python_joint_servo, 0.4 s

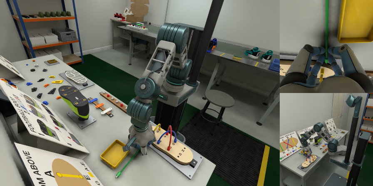R joints -60 47 38 103 -1 50 139, 476 226 21, -20 -4 -98, -57 -81 15, 20, tips 0 -19 157, 19 0 157, 0 20 157, -20 0 157. Torso joints 583. Base. Camera 817 487 609, -62 -55 -57, -70 71 7
arm.servo_j([-1.054, 0.823, 0.666, 1.806, -0.012, 0.872, 2.431])
arm.gripper.move(0.020)
arm.move_thumb(0.000, -0.019, 0.157)
arm.move_index(0.019, 0.000, 0.157)
arm.move_middle(0.000, 0.020, 0.157)
arm.move_ring(-0.020, 0.000, 0.157)
torso.move(0.583)
base.move(0.000, 0.000, 0.000)

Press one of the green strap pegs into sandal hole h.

arm.servo_j([-1.053, 0.822, 0.669, 1.805, -0.012, 0.872, 2.432])
arm.gripper.move(0.000)
arm.move_thumb(0.000, -0.012, 0.156)
arm.move_index(0.011, 0.000, 0.155)
arm.move_middle(0.000, 0.012, 0.155)
arm.move_ring(-0.013, 0.000, 0.155)
